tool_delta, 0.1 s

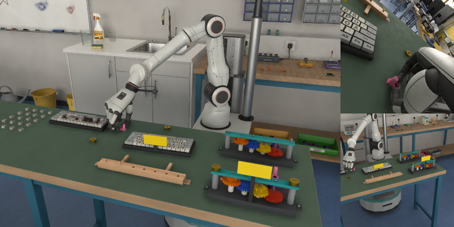R -245 663 1277, -14 99 5, -62 -5 -79, 4, tips 24 46 154, 26 83 156, 9 61 97, -14 57 87, -30 57 78. Base. Camera 1513, 0 41 91, 100 0 0

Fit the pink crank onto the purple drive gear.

R499500490500500500496t501511496i502489495m500500496r500501496l500501497 B500500500
